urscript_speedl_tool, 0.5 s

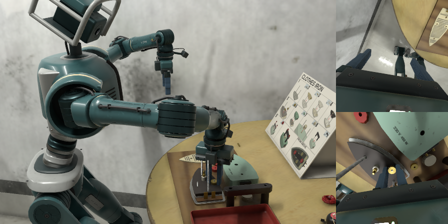R 126 636 1080, 0 100 0, 91 0 -41, 22. L -23 459 1538, 0 100 1, 10 1 -99, 110. Base. Camera 1467, -1 35 94, 100 4 0

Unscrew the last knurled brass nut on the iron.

speedl(in_tool([0.000, -0.001, 0.000, 0.00, 0.00, -1.29]), a=5) # right
rq_move(170) # right
speedl(in_tool([0.000, 0.000, 0.000, 0.00, 0.00, 0.00]), a=5) # left
rq_move(0) # left
set_base([0.000, 0.000, 0.000])
